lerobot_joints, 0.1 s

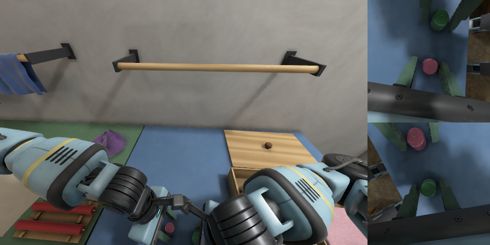R joints 101 29 -90 142 -117 86 38, 285 -39 29, 7 25 -96, 96 -27 0, 37. L joints 125 33 -112 136 79 -51 -2, 308 42 29, -9 -38 -92, -97 26 -1, 41. Torso joints 368. Base. Head 0 38. Camera 214 0 483, 79 0 -61, 0 -100 0
{"right_j1.pos": 100.5, "right_j2.pos": 28.7, "right_j3.pos": -90.0, "right_j4.pos": 142.4, "right_j5.pos": -117.4, "right_j6.pos": 85.6, "right_j7.pos": 37.9, "right_grip.pos": 34, "left_j1.pos": 125.0, "left_j2.pos": 33.4, "left_j3.pos": -112.3, "left_j4.pos": 135.6, "left_j5.pos": 79.0, "left_j6.pos": -50.6, "left_j7.pos": -2.1, "left_grip.pos": 37, "t1.pos": 368.3, "forward.pos": 0.0, "left.pos": 0.0, "turn_left.pos": 0.0, "pan.pos": 0.1, "tilt.pos": 37.9}

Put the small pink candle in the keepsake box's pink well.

{"right_j1.pos": 100.5, "right_j2.pos": 28.7, "right_j3.pos": -90.0, "right_j4.pos": 142.4, "right_j5.pos": -117.3, "right_j6.pos": 85.6, "right_j7.pos": 37.9, "right_grip.pos": 30, "left_j1.pos": 125.0, "left_j2.pos": 33.4, "left_j3.pos": -112.3, "left_j4.pos": 135.7, "left_j5.pos": 79.0, "left_j6.pos": -50.6, "left_j7.pos": -2.0, "left_grip.pos": 33, "t1.pos": 368.3, "forward.pos": 0.1, "left.pos": -0.1, "turn_left.pos": 0.0, "pan.pos": 0.0, "tilt.pos": 38.0}
